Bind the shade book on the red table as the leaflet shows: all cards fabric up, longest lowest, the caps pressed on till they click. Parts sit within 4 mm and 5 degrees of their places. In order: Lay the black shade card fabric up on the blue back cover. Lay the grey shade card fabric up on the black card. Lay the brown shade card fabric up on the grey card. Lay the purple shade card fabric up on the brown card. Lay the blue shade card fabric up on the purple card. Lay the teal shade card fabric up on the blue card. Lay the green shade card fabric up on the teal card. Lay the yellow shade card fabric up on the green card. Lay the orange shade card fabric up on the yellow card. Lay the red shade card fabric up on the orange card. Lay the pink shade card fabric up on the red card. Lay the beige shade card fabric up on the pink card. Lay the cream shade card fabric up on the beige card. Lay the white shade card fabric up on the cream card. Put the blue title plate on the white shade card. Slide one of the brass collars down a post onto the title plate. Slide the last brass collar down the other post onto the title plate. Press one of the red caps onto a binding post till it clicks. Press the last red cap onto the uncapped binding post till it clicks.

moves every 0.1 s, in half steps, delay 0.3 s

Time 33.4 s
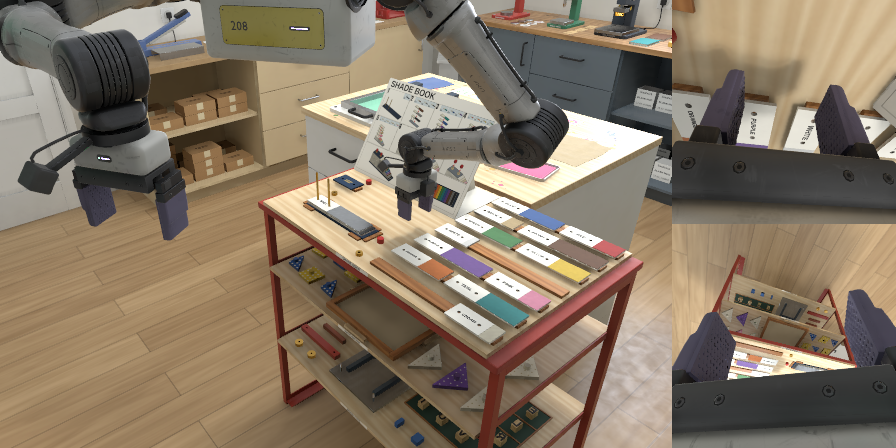C530 R438579394500600500406500535094e389532460 L551671557500600500579500561061e593591495

L604498464
L602496464e535440474
L602496464e529444476
L602498464e525446483
L604496464
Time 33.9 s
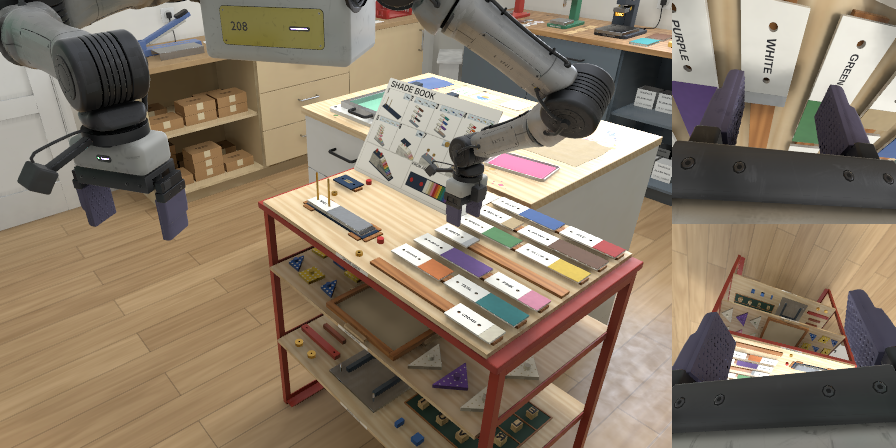C530 R438579395500600500406500535094e389532460 L577670548500600500579500561061e604576489

L602496464
L602496464
L602498464
L602498464
L596500466
